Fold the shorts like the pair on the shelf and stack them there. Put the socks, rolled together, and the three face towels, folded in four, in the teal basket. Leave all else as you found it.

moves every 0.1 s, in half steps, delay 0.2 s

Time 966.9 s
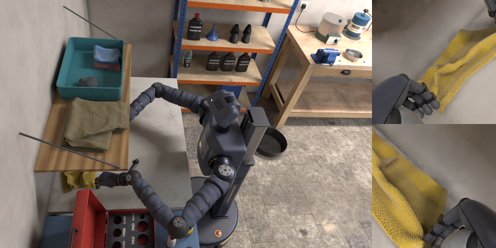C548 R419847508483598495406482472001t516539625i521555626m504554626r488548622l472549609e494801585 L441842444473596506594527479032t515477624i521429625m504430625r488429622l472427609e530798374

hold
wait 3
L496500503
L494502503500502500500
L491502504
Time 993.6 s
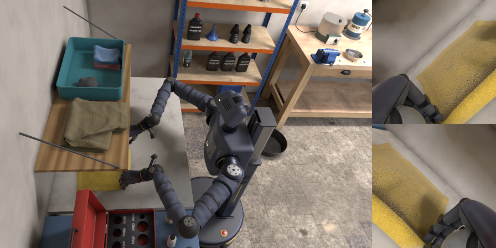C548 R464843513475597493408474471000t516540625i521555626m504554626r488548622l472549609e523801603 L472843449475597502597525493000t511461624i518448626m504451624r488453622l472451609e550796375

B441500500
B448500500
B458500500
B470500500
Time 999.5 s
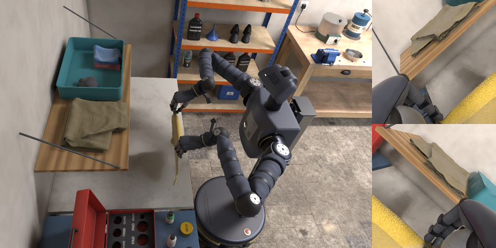C548 R522776520475597493408474472000t516540625i521555626m504554626r488548622l472549609e560748611 L529776456474597501596526495000t511461624i518448626m504451624r488453622l472451609e588743376

hold
hold
hold
hold
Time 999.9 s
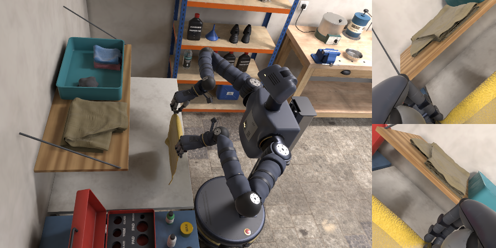C548 R522776520475597493408474472000t516540625i521555626m504554626r488548622l472549609e560748611 L529776456475597501597525495000t511461624i518448626m504451624r488453622l472451609e588743376

hold
hold
hold
hold
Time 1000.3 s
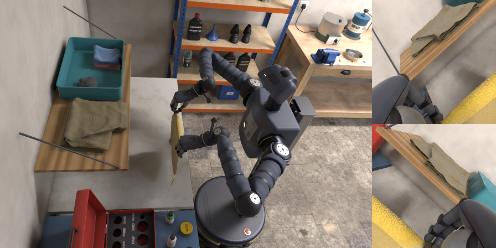C548 R522776520475597493408474472000t516540625i521555626m504554626r488548622l472549609e560748611 L529776456475597501597525495000t511461624i518448626m504451624r488453622l472451609e588743376

hold
hold
hold
hold
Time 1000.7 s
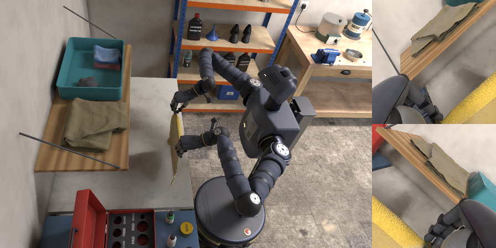C548 R522776520475597493408474472000t516540625i521555626m504554626r488548622l472549609e560748611 L529776456475597501597525495000t511461624i518448626m504451624r488453622l472451609e588743376

hold
hold
hold
hold
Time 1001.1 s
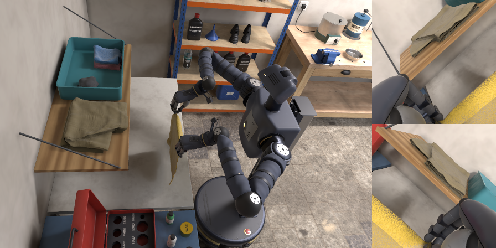C548 R522776520475597493408474472000t516540625i521555626m504554626r488548622l472549609e560748611 L529776456475597501597525495000t511461624i518448626m504451624r488453622l472451609e588743376

hold
hold
hold
hold
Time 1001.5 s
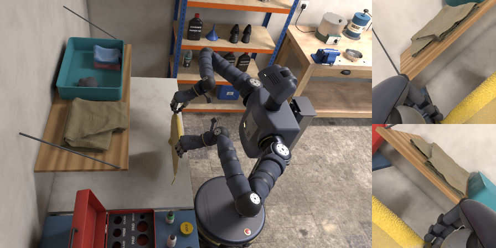C548 R522776520475597493408474472000t516540625i521555626m504554626r488548622l472549609e560748611 L529776456475597501597525495000t511461624i518448626m504451624r488453622l472451609e588743376

hold
hold
hold
hold
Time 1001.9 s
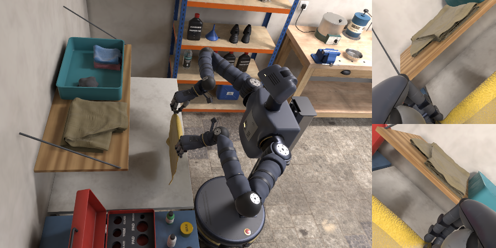C548 R522776520475597493408474472000t516540625i521555626m504554626r488548622l472549609e560748611 L529776456475597501597525495000t511461624i518448626m504451624r488453622l472451609e588743376

hold
R502506502 L502506500
R504514501 L504514501500500502500
R504526501 L506526501
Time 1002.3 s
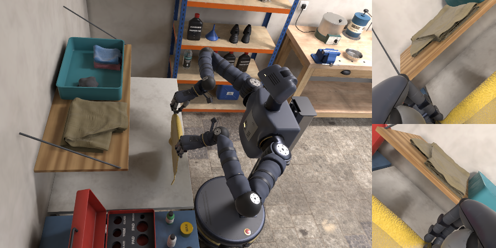C548 R522776520475597493408474472000t516540625i521555626m504554626r488548622l472549609e560748611 L529776456475597501597526495000t511461624i518448626m504451624r488453622l472451609e588744376

R504534499 L504534499
R500532500 L500532500500502500500
R494526499 L494526499e502508498
R479520498 L479520498e498502500
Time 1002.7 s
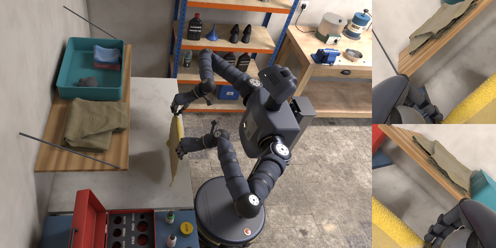C548 R522782520475597493408474472000t516540625i521555626m504554626r488548622l472549609e560751611 L530782456474597501596526495000t511461624i518448626m504451624r488453622l472451609e588747376

R465516496 L464516494
R461518497 L460518495
R463520497 L465520496
R467520498 L469520497
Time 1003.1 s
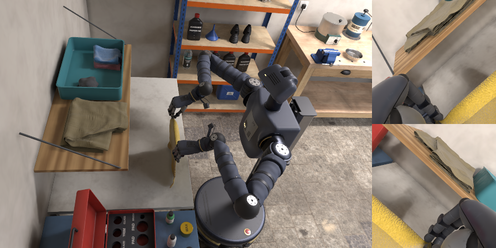C548 R517787519475597493408474472000t516540625i521555626m504554626r488548622l472549609e559754610 L525787456474597502596526494000t511461624i518448626m504451624r488453622l472451609e587749376

R471522497 L471522497
R473524497 L471522495
R471524497 L471524495
R471524497 L471526497
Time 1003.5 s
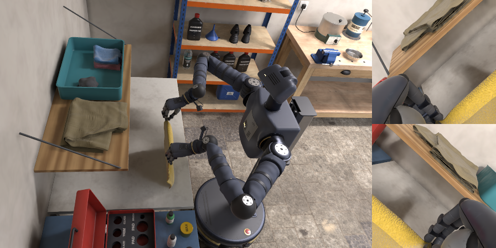C548 R510791518475597493407474472000t516540625i521555626m504554626r488548622l472549609e558757609 L518791455474597502596526494000t511461624i518448626m504451624r488453622l472451609e585751377

R471524497 L471524497
R473526497e495508495 L473524497
R473524497e495508495 L473524497
R473524497e495508495 L473526497
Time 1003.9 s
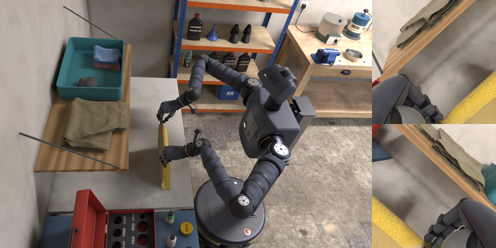C548 R504797518475597493407474472000t516540625i521555626m504554626r488548622l472549609e556759607 L511797454474597502596526494000t511461624i518448626m504451624r488453622l472451609e583754379

R473526497 L473526495
R471526497 L471524497
R471526497 L471524497
R473524497 L473524497e491508508
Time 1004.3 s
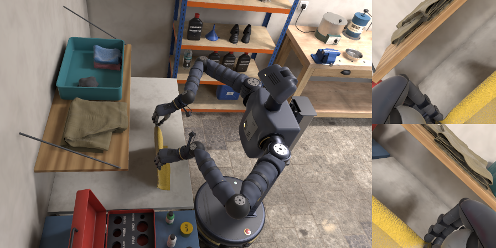C548 R498802517475597493407474472000t516540625i521555626m504554626r488548622l472549609e555761605 L505802453474597502596526494000t511461624i518448626m504451624r488453622l472451609e581757380

R473524499 L473524497e490508510
R471524499 L471524497e488506510
R473526497 L473526497
R473524497 L473524497
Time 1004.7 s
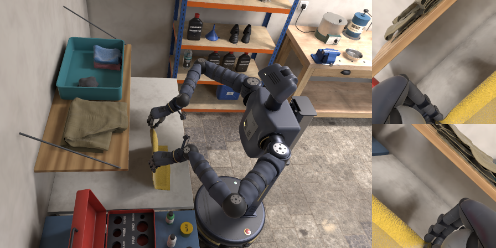C548 R492808516475597493407474472000t516540625i521555626m504554626r488548622l472549609e554764603 L499808453474597502596526494000t511461624i518448626m504451624r488453622l472451609e578759382

R473524497e494504489 L473524497
R475528496 L475528496
R475526496 L475528496
R475530498 L475530496
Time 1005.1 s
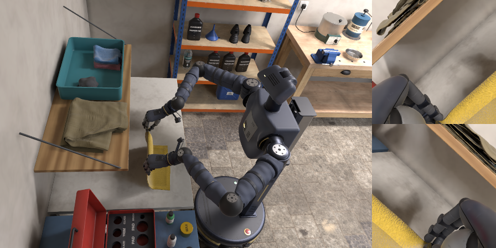C548 R485814515475597493408474472000t516540625i521555626m504554626r488548622l472549609e552766600 L492814452474597502596526494000t511461624i518448626m504451624r488453622l472451609e576761385

R475528498 L475528496
R477528498 L477530498
R479528498 L479528498
R486522499 L485520497
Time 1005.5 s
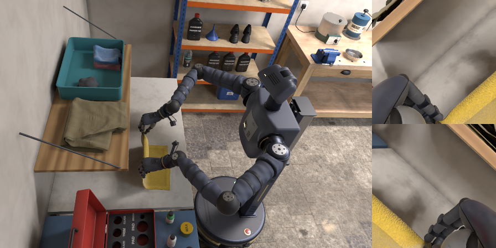C548 R480820515475597493408474472000t516540625i521555626m504554626r488548622l472549609e551770597 L488820452474597502596526494000t511461624i518448626m504451624r488453622l472451609e574765387

R490514500 L491512497
L496504501
hold
L500500500
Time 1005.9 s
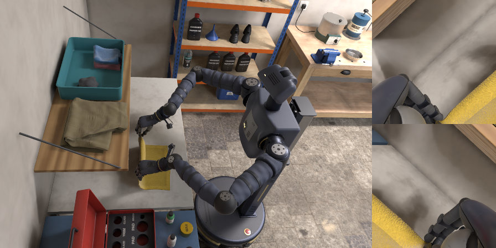C548 R477824515475597493407474472000t516540625i521555626m504554626r488548622l472549609e550772596 L485824451474597502596526494000t511461624i518448626m504451624r488453622l472451609e573767389

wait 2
R500500500
hold
R502502500500500498500 L502500500
R504504499501500496500 L504504499499498496500
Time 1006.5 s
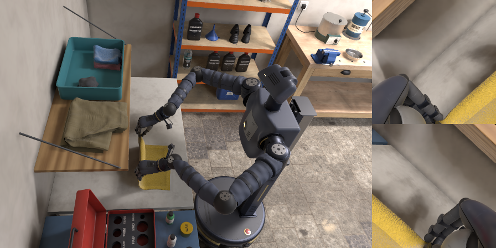C548 R477824515475597493408474472000t516540625i521555626m504554626r488548622l472549609e550772596 L485824451474596502596526494000t511461624i518448626m504451624r488453622l472451609e573767389

R508510499503500491500 L510510498500498490500
R514516499504500487500 L516518499499500486500
R520520500504500487500 L520520500499500486500
R523520502504500489500e498494498 L525520502500500488500
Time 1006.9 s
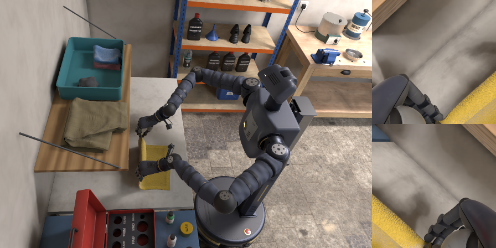C548 R479826514481598494406480472000t516540625i521555626m504554626r488548622l472549609e550771595 L487826451480598501598520494000t511461624i518448626m504451624r488453622l472451609e573766389

R527520501502500489500 L527518501498500490500
R529516501501500492500 L529518501499500492500
R529516505503500493500 L529518503499500494500
R529516505503500493500 L529518505499500494500e505500495
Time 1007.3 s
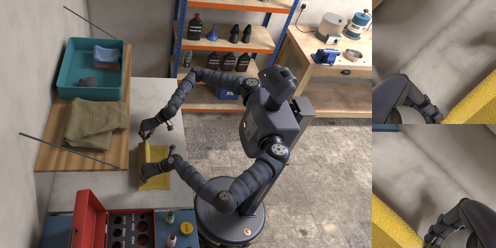C548 R485830515488599496405487472000t516540625i521555626m504554626r488548622l472549609e550771595 L492830452487599501599513494000t511461624i518448626m504451624r488453622l472451609e573767388

R529516505503500493500 L529516505501500492500e502496498
R527518505503500491500 L529516505501500492500
R529518503503500491500 L529516503500500490500
R527516501503500491500 L527516503498500490500
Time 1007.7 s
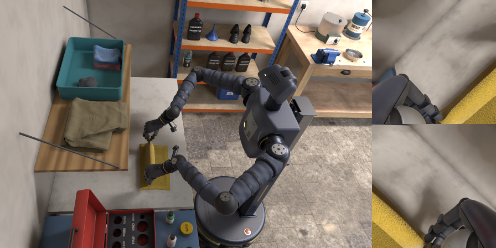C548 R491834516493600498404493471000t516540625i521555626m504554626r488548622l472549609e551772597 L499834453492600501600508494000t511461624i518448626m504451624r488453622l472451609e574767388

R527516503502500489500 L527516503498500490500
R529516503502500489500 L529518503500500490500
R529516503504500489500 L527518501500500490500
R527516503504500491500 L527516503498500490500
